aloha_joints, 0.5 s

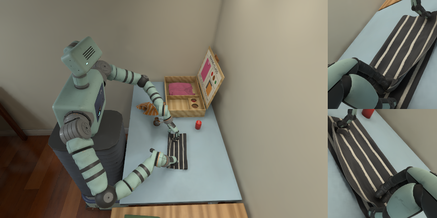R joints 30 50 -40 105 57 -63 51, 483 -189 20, -5 12 -99, 95 32 -1, 18, tips 13 24 105, 18 55 105, 3 55 105. L joints 58 34 -68 90 56 -56 60, 509 14 20, -7 -12 -99, -86 52 0, 17, tips 13 -24 104, 18 -55 105, 3 -54 105. Torso joints 258. Base. Camera 411 -762 1042, 3 72 -70, 100 -3 2
[1.006, 0.592, -1.186, 1.566, 0.976, -0.977, 1.052, 0.22, 0.013, -0.024, 0.104, 0.018, -0.055, 0.105, 0.003, -0.054, 0.105, 0.529, 0.865, -0.703, 1.836, 0.997, -1.102, 0.889, 0.22, 0.013, 0.024, 0.105, 0.018, 0.055, 0.105, 0.003, 0.055, 0.105, 0.258, 0.000, 0.000, 0.000]

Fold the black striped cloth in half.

[0.996, 0.603, -1.185, 1.587, 0.967, -0.982, 1.062, 0.23, 0.013, -0.024, 0.104, 0.018, -0.055, 0.105, 0.004, -0.055, 0.105, 0.518, 0.873, -0.700, 1.851, 0.994, -1.102, 0.893, 0.24, 0.013, 0.024, 0.105, 0.018, 0.055, 0.105, 0.003, 0.055, 0.105, 0.258, 0.000, 0.000, 0.000]
